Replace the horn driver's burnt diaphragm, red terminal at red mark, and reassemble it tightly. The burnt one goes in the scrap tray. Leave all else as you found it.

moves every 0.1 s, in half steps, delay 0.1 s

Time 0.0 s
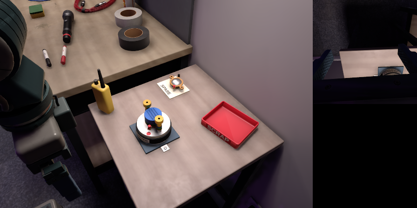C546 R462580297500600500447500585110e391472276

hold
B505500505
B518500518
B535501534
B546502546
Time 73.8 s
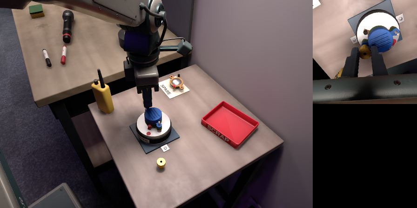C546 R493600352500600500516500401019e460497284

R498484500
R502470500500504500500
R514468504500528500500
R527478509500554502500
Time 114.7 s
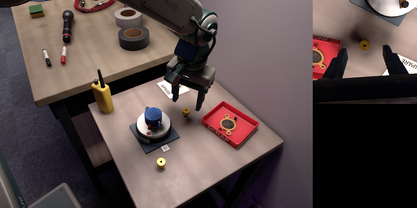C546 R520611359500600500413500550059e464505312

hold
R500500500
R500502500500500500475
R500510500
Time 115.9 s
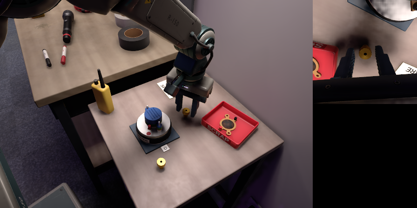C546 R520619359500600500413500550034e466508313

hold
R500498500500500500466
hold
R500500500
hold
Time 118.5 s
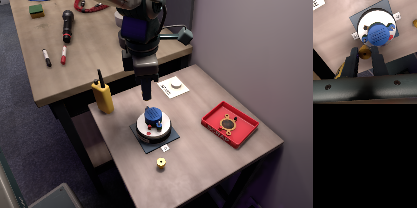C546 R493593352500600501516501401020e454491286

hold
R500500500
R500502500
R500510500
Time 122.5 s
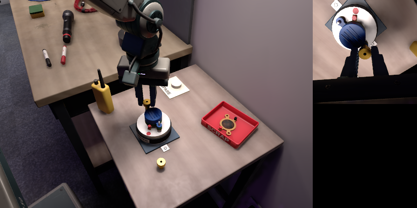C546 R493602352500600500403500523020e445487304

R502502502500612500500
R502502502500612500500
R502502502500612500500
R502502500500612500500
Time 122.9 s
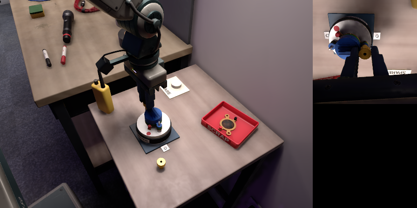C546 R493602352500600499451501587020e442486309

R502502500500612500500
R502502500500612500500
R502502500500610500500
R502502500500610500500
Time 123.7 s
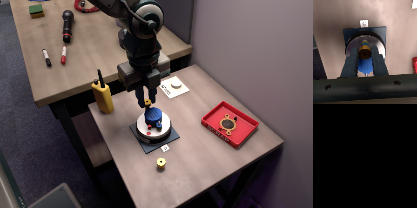C546 R493602352500600500590500543020e435485320

R500504498500612500500
R500504498500604500500
R500504498500566500500
hold
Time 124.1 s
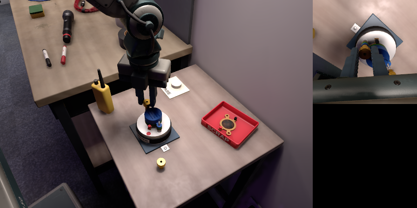C546 R493602352500600500594500465020e432486324

R500504498500504500500
hold
hold
R500500500500500500500
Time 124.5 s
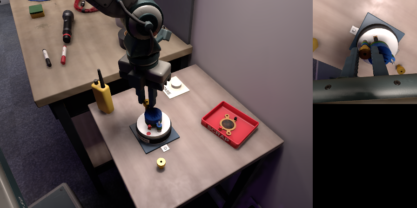C546 R493602352500600500589500454020e431486325

hold
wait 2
R500502500500452500510
R500504498500406500509
R500502498500388500500
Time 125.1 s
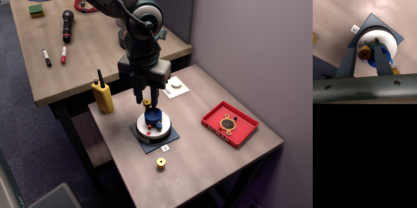C546 R493602352500600500597500475030e432486324

R500500500500388500500
R500500500500388500500
R500500500500388500500
R500500500500390500500
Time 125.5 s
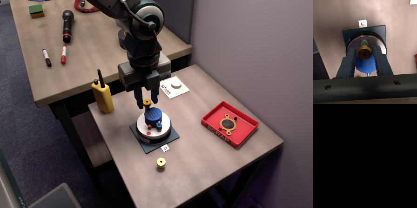C546 R493602352500600500584500554029e435485319

R500500500500390500500
R500500498500388500500
R500500500500388500500
R500500500500388500500e519502472
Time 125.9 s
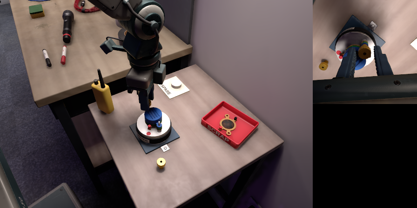C546 R493602352500600500518500598029e438485315

R500500500500388500500
R500500498500388500500
R498500500500388500500
R500498500500390500500
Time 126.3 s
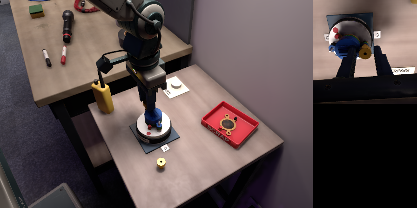C546 R493602352500600500440500580029e442486309

R500498500500390500500
R500500500500388500500
R500500500500388500500
R500500500500388500500e524510467
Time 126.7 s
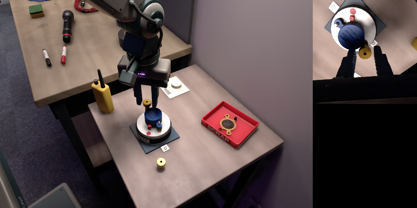C546 R493602352500600500401500510029e445487304

R500500500500388500500
R500500500502390500500
R500500500500390500500
R500500498500388500500
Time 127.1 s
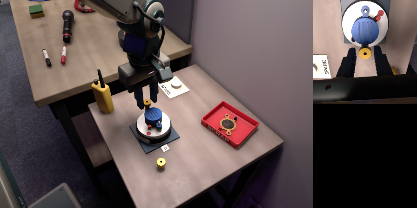C546 R493602352500600500424500435029e450489297

R502500500500388500500
R500500500500388500500
R500500500502396500500
R500500500502434500500
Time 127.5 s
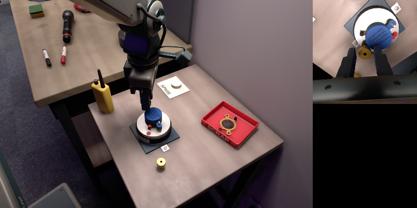C546 R493602352500600500496500400029e455492291

hold
hold
R500500500500500500500
hold
hold
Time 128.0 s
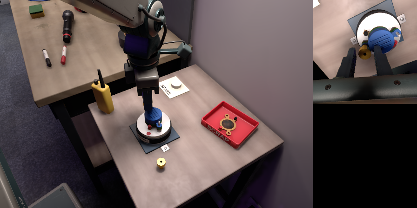C546 R493602352500600500516500401029e457494289

R500500500500546500470
R500500500500592500500
R498500500498612500500
R498500500500612500500e476484529
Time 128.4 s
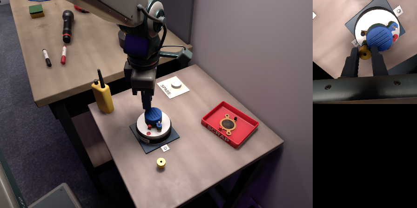C546 R493602352500600500484500401020e455492291

R500500500500612500500
R500500500500612502500
R500500502500612502500
R500500502498610500500
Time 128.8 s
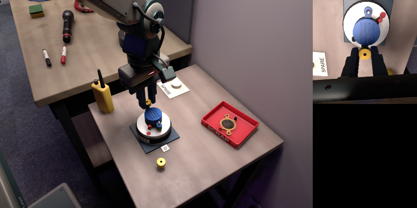C546 R493602352500600501417500445019e450489298

R500500502498610500500
R500500502500612502500
R502500502500612502500
R502500502500612500500
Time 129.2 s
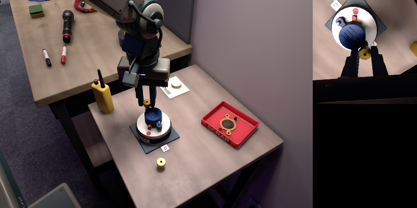C546 R493602352500600500403500523019e445487304

R502500502500612500500
R502500502500612500500e488498519
R502500502500612500500
R502500500500612500500
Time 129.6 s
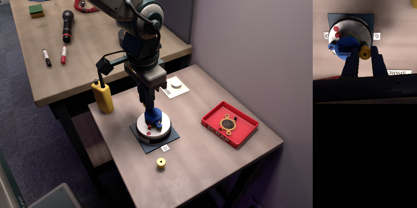C546 R493602352500600500451500587019e442486309

R502500500500612500500
R502500500500610500500
R502500500500610500500
R502500500500612500500
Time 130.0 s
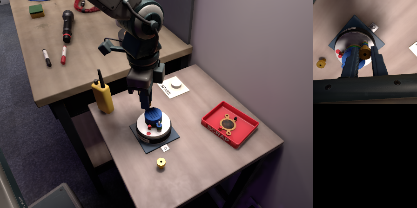C546 R493602352500600500530500595019e438485314

R502500500500612500500
R502500500500612500500
R502500498500612500500
R502500498500612500500
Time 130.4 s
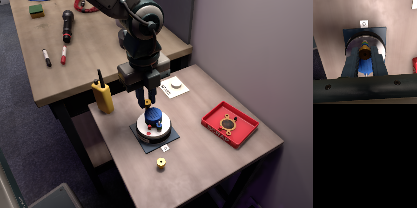C546 R493602352500600500590500543019e435485320

R500500498498612500500
R500500498498604500500e490502519
R500500498500566500500
R500500498500524500500
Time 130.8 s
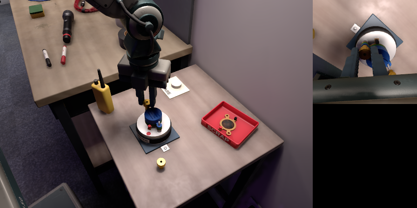C546 R493602352500600500594500465019e432486325

hold
hold
R500500498500454500510
R500500498500408500500
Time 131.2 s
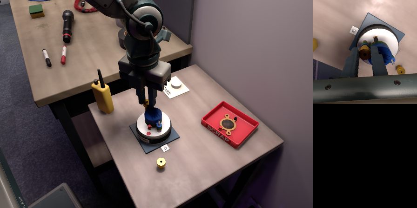C546 R493602352500600500590500457019e432486324

R500500498500388500500
R498500502500388500500
R500500502500388500500
R500500500500388500500
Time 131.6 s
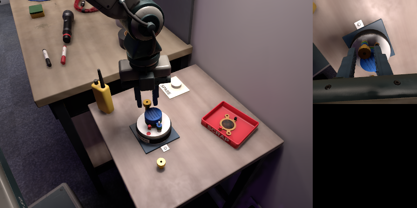C546 R493602352500600500597500526029e435485320

R500500500500388500500
R500498500500388500500
R500498500500390500500
R500500500500390500500
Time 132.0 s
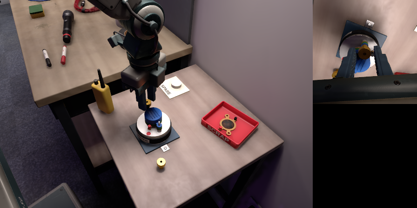C546 R493602352500600500547500588029e438485316

R500500500500388500500
R500500500500388500500
R500500498500388500500
R500500500500388500500e520504470
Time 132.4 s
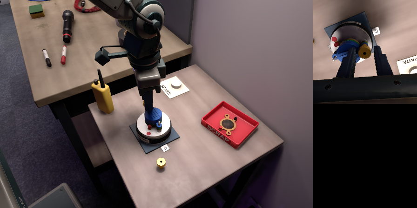C546 R493602352500600500467500594029e441486311

R500500500500388500500
R500500500500390500500
R500500500500390500500
R500500500502388500500
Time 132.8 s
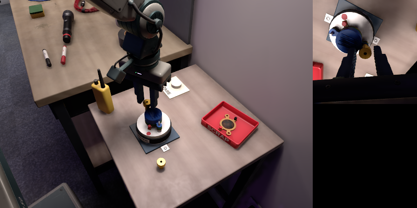C546 R493602352500600500409500540029e445487305

R500500500502388500500
R500500500500388500500
R500500500500388500500
R500500500500388500500e524514467
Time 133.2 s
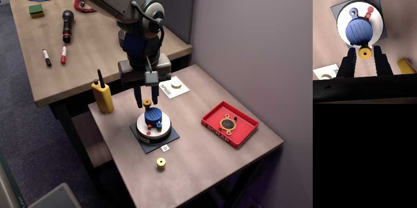C546 R493602352500600500408500460029e449488300

R500500498500390498500
R500500500500390498500
R500500500500388500500
R500500500500396502500
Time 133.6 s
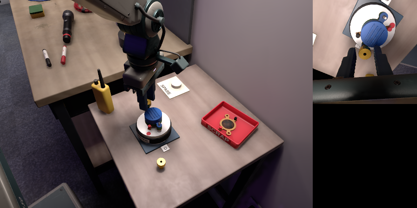C546 R493602352501600500466500406029e453491293

R500500500500434500500
R500500500
hold
hold
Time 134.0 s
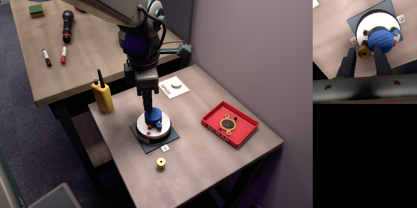C546 R493602352500600500516500401029e457494289

R500500500500546500471
R500500500500590500500
R500500502500610500500
R500500500500612500500e479486526
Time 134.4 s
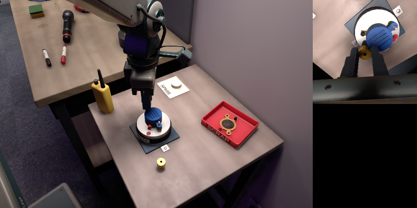C546 R493602352500600500484500401021e455492292

R500500500500612500500
R500500500500612500500
R500500500500612500500
R500500502500612500500
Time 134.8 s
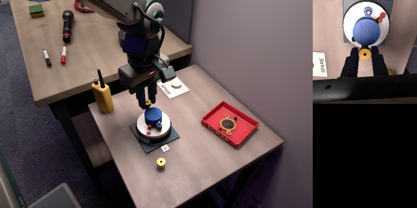C546 R493602352500600500417500445020e450489298

R500500502500612500500
R500500502500612500500
R500500502500612500500
R502500502500610500500
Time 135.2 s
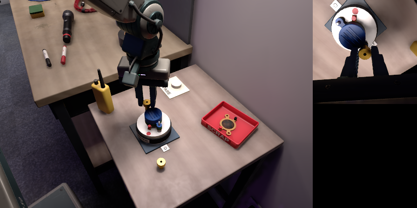C546 R493602352500600500403500524020e445487304

R502500502500610500500
R502500502500612500500
R502500500500612500500
R502500500500612500500
